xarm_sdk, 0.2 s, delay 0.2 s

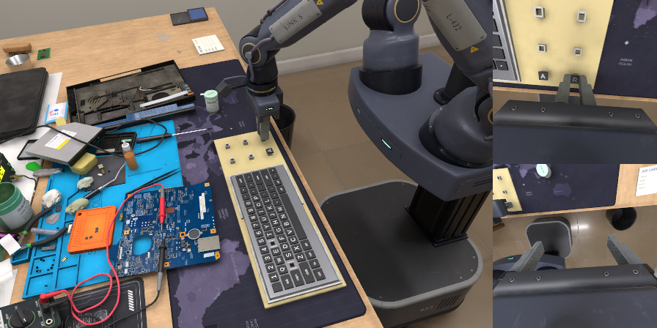R 392 -318 305, 0 0 -100, 0 -100 0, 110. L 447 -52 34, 0 0 -100, 0 -100 0, 14. Base. Camera 634 619 596, -15 -71 -69, -97 26 -6
right.set_servo_cartesian([392.2, -318.2, 304.7, -179.9, 0.1, 0.0])
right.set_gripper_position(850)
left.set_servo_cartesian([447.0, -52.1, 33.6, -180.0, -0.1, 0.0])
left.set_gripper_position(112)
base.move(0.0, 0.0, 0.0)

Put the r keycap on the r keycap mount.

right.set_servo_cartesian([392.1, -318.3, 304.7, -179.9, 0.2, 0.0])
left.set_servo_cartesian([456.5, -14.1, 54.9, -180.0, -0.1, 0.0])
left.set_gripper_position(0)
base.move(-0.1, 0.0, 0.0)
